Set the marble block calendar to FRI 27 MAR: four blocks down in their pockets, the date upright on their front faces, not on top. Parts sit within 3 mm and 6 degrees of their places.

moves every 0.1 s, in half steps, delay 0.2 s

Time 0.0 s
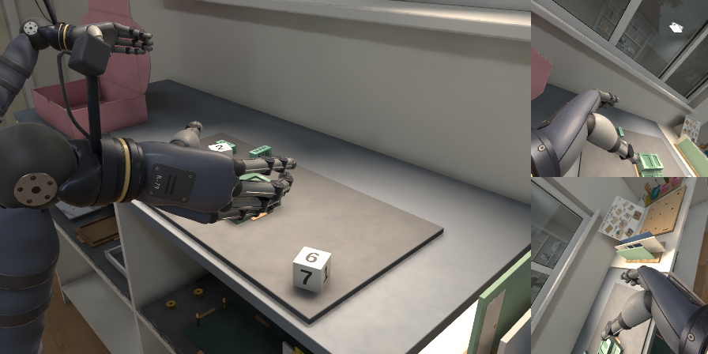C526 R493554375534516593588529463096t515488623i521606624m504606625r487607622l472604602e421613343 L421554531578527444439513422096t515512623i521394624m504394625r487393622l472396602e326600497

hold
B500500495
B500500481
R501500498 B500500462
R501500496 L503500497 B500500447
L505498495 B500500439
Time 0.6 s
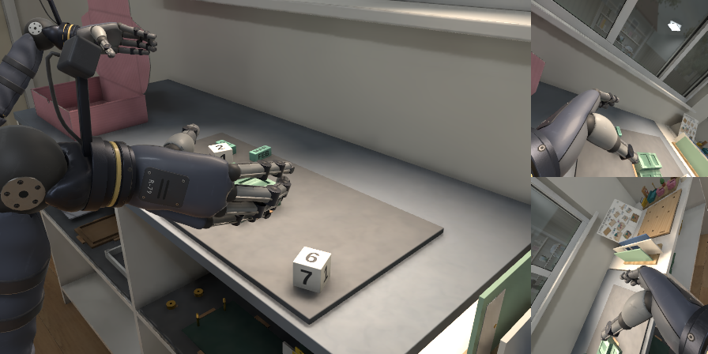C526 R491554368539516591586529458096t515488623i521606624m504606625r487607622l472604602e418613339 L427554527575527440435513425096t515512623i521394624m504394625r487393622l472396602e331600498

R499500496 B500500438
B500500443
L498500502 B500500456
R500500504 B500500473
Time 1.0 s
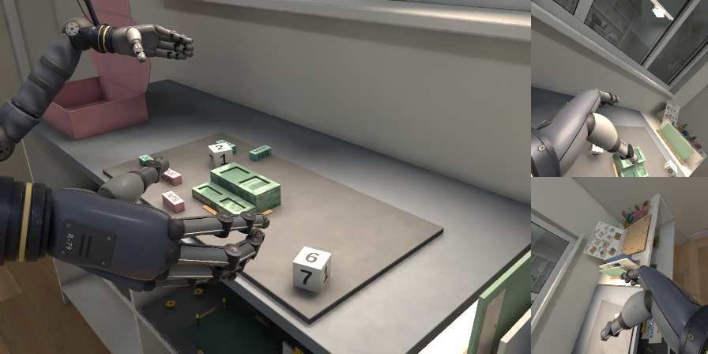C526 R484554342554516583577529444096t515488623i521606624m504606625r487607622l472604602e407613327 L450554510563527427423513438096t515512623i521394624m504394625r487393622l472396602e350599500

hold
R500498506 L496502504
L496500504
R500500500
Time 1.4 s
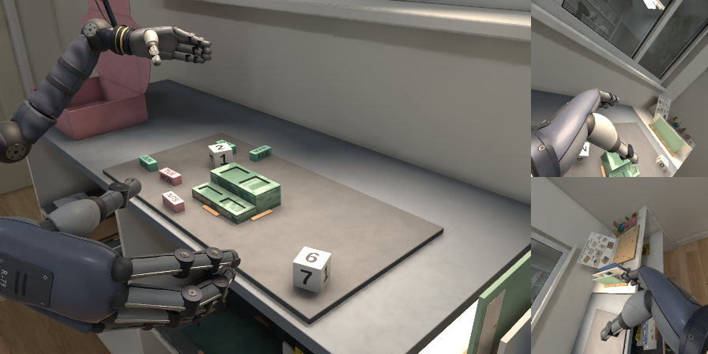C526 R481554336558516580575529440096t515488623i521606624m504606625r487607622l472604602e403613324 L455554505560527424420513442096t515512623i521394624m504394625r487393622l472396602e355600500

hold
hold
hold
hold
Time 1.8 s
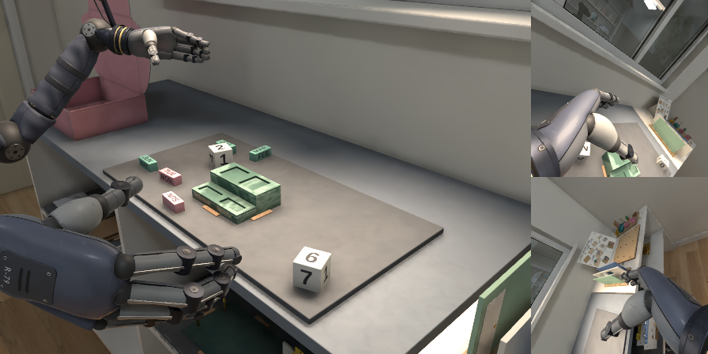C526 R482554336558516580575529440096t515488623i521606624m504606625r487607622l472604602e403613325 L455554505560527424420513441096t515512623i521394624m504394625r487393622l472396602e355599500

Li499500500m500504500
Li498500500m500524497r500516501l500505502
Li496500500m501550480r500543492l502529507
Li495500500m502553457r502561465l506557491
Lm502532458r503546448l507557463
Lm501511476r502519460l504530455
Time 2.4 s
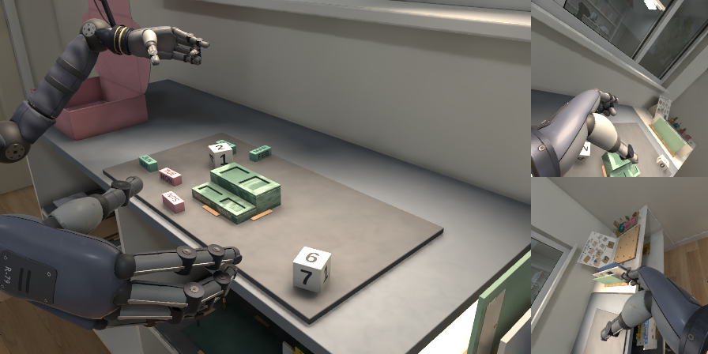C526 R482554336558516580575529440096t515488623i521606624m504606625r487607622l472604602e403613325 L455554505560527424420513441082t515512623i518395624m505436612r487428618l473417609e354599500

Lm500502493l500506469
Lm500501495r500500496l500500491
Lt500498501i500502501r500500496l501499496
L504488502502498502500t500490501i500505501
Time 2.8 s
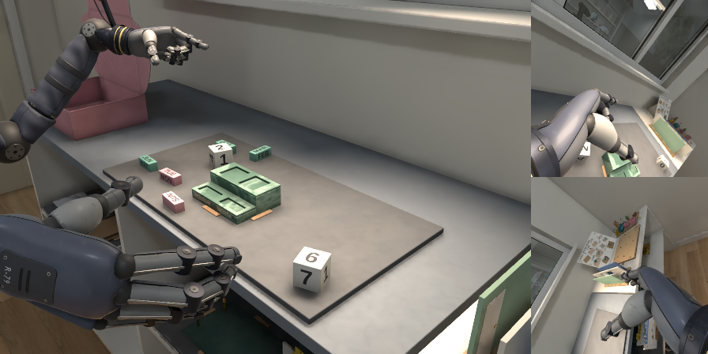C526 R482554336558516580575529440096t515488623i521606624m504606625r487607622l472604602e403613325 L455554505560527424420513441071t515512623i515396624m506456578r490460570l478462562e355599500

L510472506506496506500
L524456513510494510500t500494501i500505500
L537450521510492512500
L557468534510492514500
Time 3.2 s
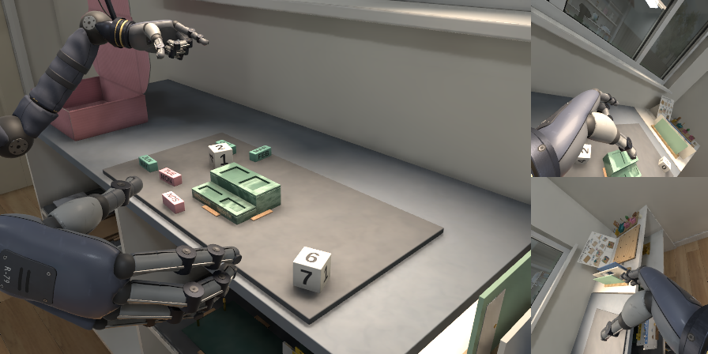C526 R482554336558516580575529440096t515488623i521606624m504606625r487607622l472604602e403613325 L457550506560531426421512440060t515504624i515402626m506457575r490460567l479461560e356597501

L573498544512492514500e541434523
L573532544512492514500t500500499e523448521
L563562542512492514500t500498501i500505501m500500499r500500499e516470510
L553580533512492514500t500500499i499500500e510486502
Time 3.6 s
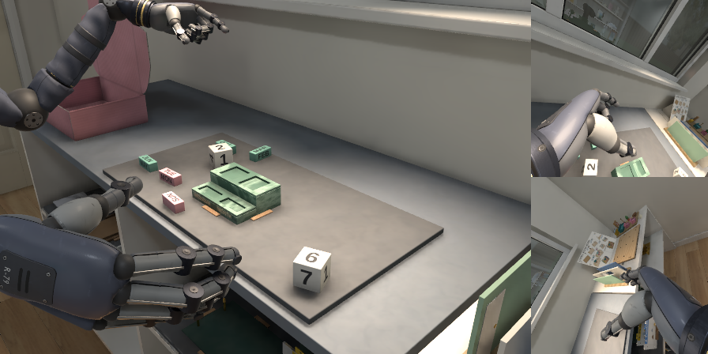C526 R482554336558516580575529440096t515488623i521606624m504606625r487607622l472604602e403613325 L471548515560544433423508437057t515503625i515404625m506457575r490460567l479461560e366581509

L547588525512492512500t500499500i500499500e504490502
L541594521512490512500t500500499e504496500
L536600517510490514500m500500501e510506488
L532600511510492514500
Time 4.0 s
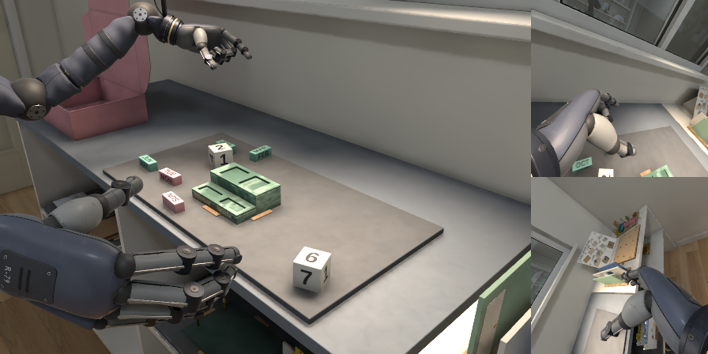C526 R482554336558516580575529440096t515488623i521606624m504606625r487607622l472604602e403613325 L482566522558555440426506433056t515502625i515405626m506457574r490460566l479461560e368578509

L528600507510494514500
L524600505510492516500
L522600503510492516500
L518588498510494514500
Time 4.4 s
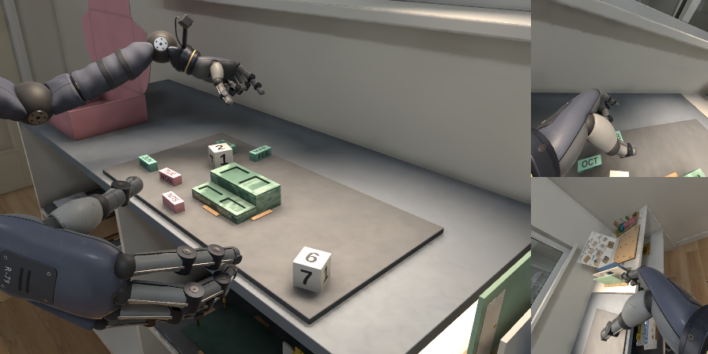C526 R482554336558516580575529440096t515488623i521606624m504606625r487607622l472604602e403613325 L488588524554565447429502430056t515502624i515405626m506457575r490460566l479461560e371580505

L512572496510494512500
L506550494508496510500
L502534496504496506500
L502516498502498502500
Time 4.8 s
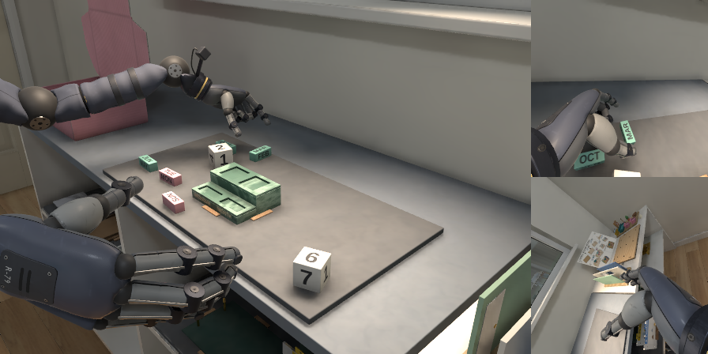C526 R482554336558516580575529440096t515488623i521606624m504606625r487607622l472604602e403613325 L490604524550573453431500427056t515502624i515405626m506457575r490460566l479461560e375581501

hold
L500500500
hold
Lt500497500i500502500
L504512498t500489500i500510500
L510526494500502500500t500488500i500511500
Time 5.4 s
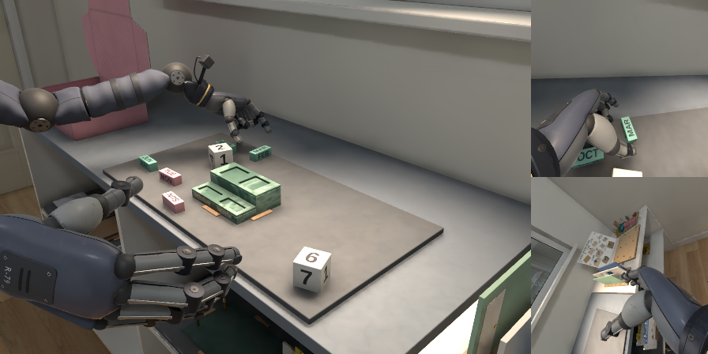C526 R482554336558516580575529440096t515488623i521606624m504606625r487607622l472604602e403613325 L491606523549574454432500427056t515502624i515405626m506457575r490460566l479461560e375582500

L512532490t500488500i500511500
L510530490500502500500t500489500i500511500
L508526492t500489500i500511500
L504518496t500497500i500504500m500500499
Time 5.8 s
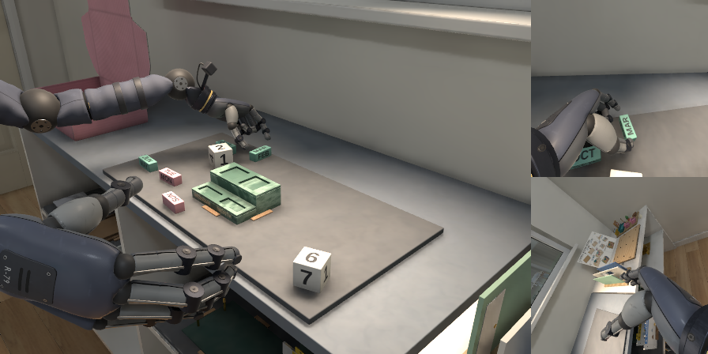C526 R482554336558516580575529440096t515488623i521606624m504606625r487607622l472604602e403613325 L493611522549574454431500427035t515488624i515418626m506457575r490460566l479461560e377582498

L502516496t499494499i500504499m500500498r500499498l500500498
L504518496m500500497
L504516496m500500497r500500497l500500498
Lm500500497r500500498l500500498
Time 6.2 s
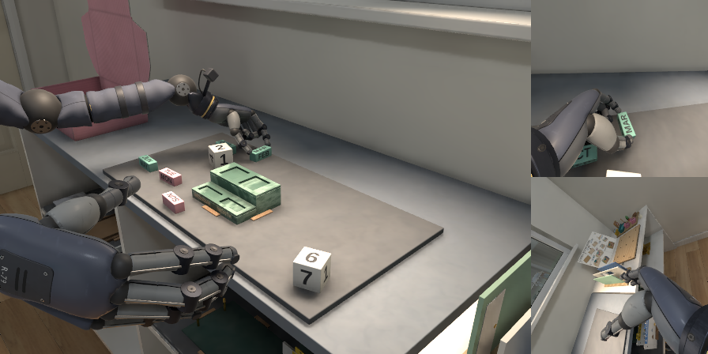C526 R481554336558516580575529440096t515488623i521606624m504606625r487607622l472604602e403613325 L493613521549574454431501428031t517485624i515422626m506457574r490460565l479461559e378581497

hold
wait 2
L502504496
L502492496502502502500
L504480494504508506500
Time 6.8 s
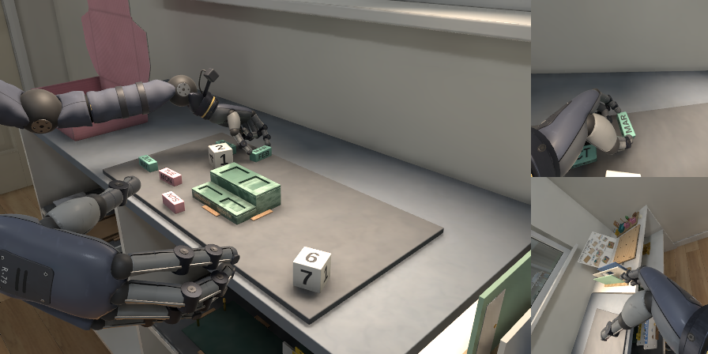C526 R481554336558516580575529440096t515488623i521606624m504606625r487607622l472604602e403613325 L493613521549574454431500428031t517485624i515422625m506457570r490460562l478460556e378581497

L504470494508514510500t499493500i500507500r500499499
L502458486514522512500t500493499i501508499m500500499
L499454476516526514500t501492499i501508499r500499499l501500499
L497460472516526512500t500500501i500501500m500500505r500501504l501501503
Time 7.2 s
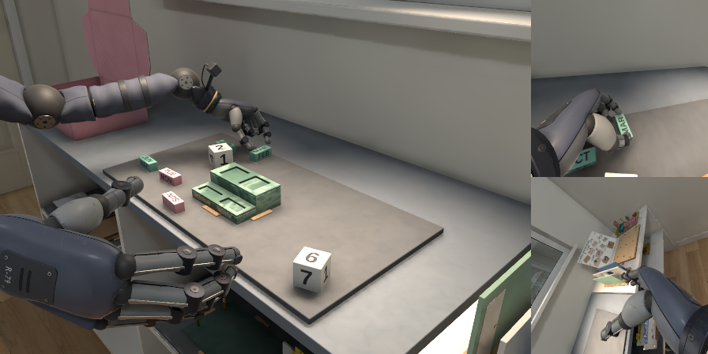C526 R482554336558516580575529440096t515488623i521606624m504606625r487607622l472604602e403613325 L494609520541578453426499433020t515478624i515428625m506457570r490459562l478460556e381576498

L496478482510516508500t499505501i499495501r500502503
L498494494t499505501r500501503l500500502
L500500500r500500502l500500501
Lt500504500i500496500
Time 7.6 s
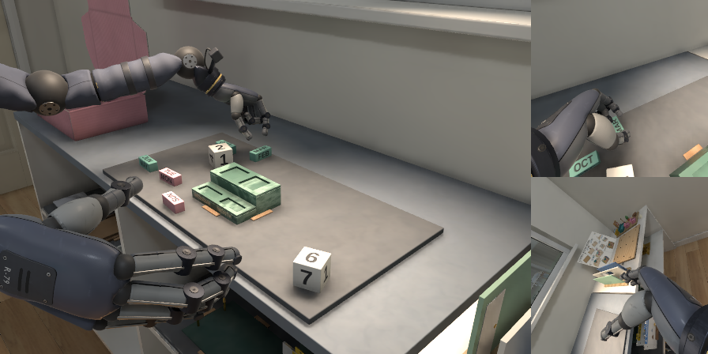C526 R482554336558516580575529440096t515488623i521606624m504606625r487607622l472604602e403613325 L493602515528585455417499445017t515476624i516431625m506457573r490460564l479461559e383571498

L498500504498498498500t500512500i500488500
L498504508496496496500t500519500i499481500
L496508514494492494500t500517500i499484500
L494510518492490494500i500491500
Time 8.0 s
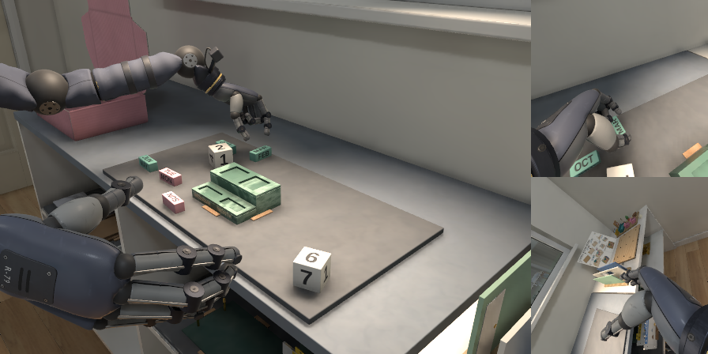C526 R482554336558516580575529440096t515488623i521606624m504606625r487607622l472604602e403613325 L493602516529585455417499444028t515483624i515423625m506457574r490460566l479461560e383572499

L493512520490490494500
L496508518490490492500
L498510514492490492500
L498508514494490492500
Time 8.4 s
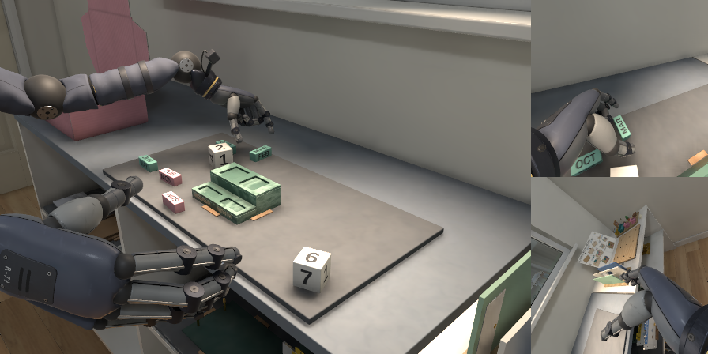C526 R482554336558516580575529440096t515488623i521606624m504606625r487607622l472604602e403613325 L492604519535581453421499439053t515500624i515407625m506457574r490460566l479461560e381574499

L496508514494492494500
L496506512494494496500
L498504506496496498500
L500502504498498498500
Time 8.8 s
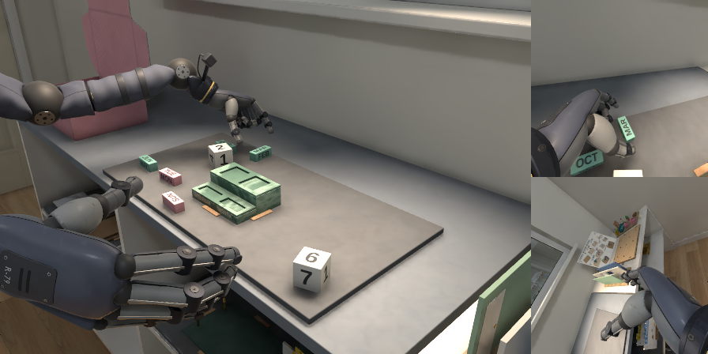C526 R482554336558516580575529440096t515488623i521606624m504606625r487607622l472604602e403613325 L492606522543576451425500434053t515500624i515407625m506457574r490460566l479461560e378578500

hold
hold
hold
L502514496500494500500t500494500i500505500
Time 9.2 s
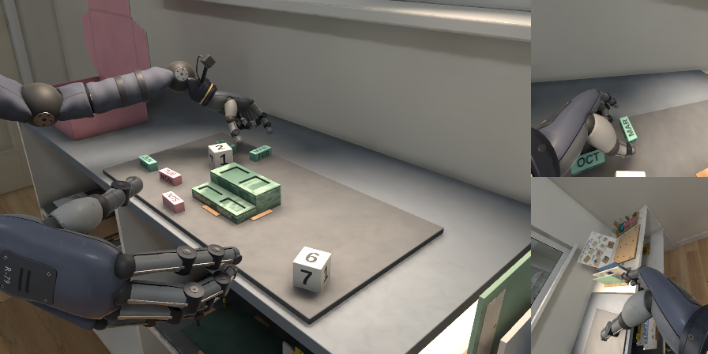C526 R482554336558516580575529440096t515488623i521606624m504606625r487607622l472604602e403613325 L492606523545574451426500433053t515500624i515407625m506457574r490460566l479461560e378578500

L506528492500490500500
L508534490500492500500t500495500i500505500
L508530492500494500500t500496500i500504500r500500499
L506524494t501489500i501511500m500500498r500499498l500499498
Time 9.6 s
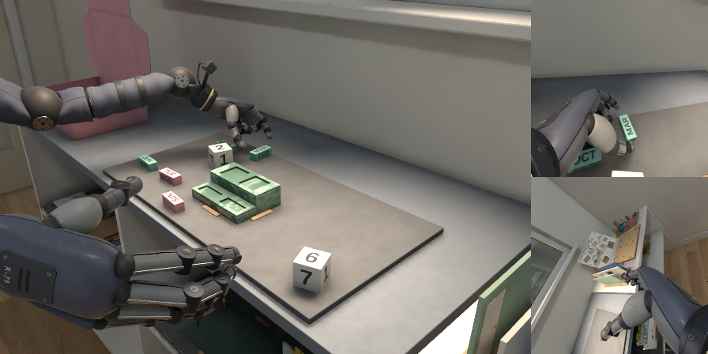C526 R482554336558516580575529440096t515488623i521606624m504606625r487607622l472604602e403613325 L492610522547574453429500429046t515495624i515411625m506457574r490460566l479461560e378580499

L504518494t500499500i500501500m500499500r500499500l500499500
Lt500503500i500497500m500500501r500500501l500500501
L500506498m500500501
L500502500
